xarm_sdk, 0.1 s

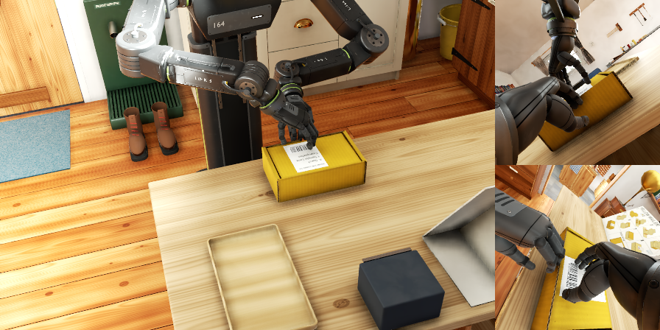R 574 -7 87, 1 0 -100, 43 90 1, 50, tips 12 8 104, 18 71 105, 4 68 106, -11 71 102, -23 74 91. L 519 8 56, 61 -17 -77, -77 7 -63, 22, tips 13 -22 104, 18 -56 105, 4 -57 105, -10 -57 102, -23 -59 92. Base. Camera 1609 -421 896, -76 21 -62, 32 95 -7
right.set_servo_cartesian([573.7, -7.2, 87.4, 179.5, 0.4, 154.7])
right.set_gripper_position(523)
right.move_thumb(12.2, 7.7, 104.4)
right.move_index(17.6, 71.4, 105.4)
right.move_middle(4.1, 68.4, 105.9)
right.move_ring(-10.9, 71.5, 102.1)
right.move_little(-23.0, 74.0, 91.3)
left.set_servo_cartesian([519.3, 8.5, 55.6, -140.9, -4.7, -99.3])
left.set_gripper_position(233)
left.move_thumb(12.8, -21.9, 104.1)
left.move_index(17.6, -56.3, 105.1)
left.move_middle(3.6, -56.9, 105.1)
left.move_ring(-10.5, -57.2, 102.0)
left.move_little(-23.1, -58.7, 92.3)
base.move(0.0, 0.0, 0.0)

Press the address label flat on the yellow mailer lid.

right.set_servo_cartesian([576.2, -47.0, 127.1, 178.5, 2.5, 150.5])
right.set_gripper_position(647)
right.move_thumb(12.2, 2.2, 104.3)
right.move_index(17.6, 76.3, 105.3)
right.move_middle(4.0, 75.2, 105.9)
right.move_ring(-10.8, 77.3, 102.1)
right.move_little(-22.9, 75.3, 91.3)
left.set_servo_cartesian([520.2, 54.7, 89.5, -141.5, -3.8, -103.5])
left.set_gripper_position(523)
left.move_thumb(12.8, -6.2, 104.1)
left.move_index(17.7, -72.1, 105.1)
left.move_middle(3.6, -72.1, 105.1)
left.move_ring(-10.5, -72.5, 102.0)
left.move_little(-23.2, -73.4, 91.8)
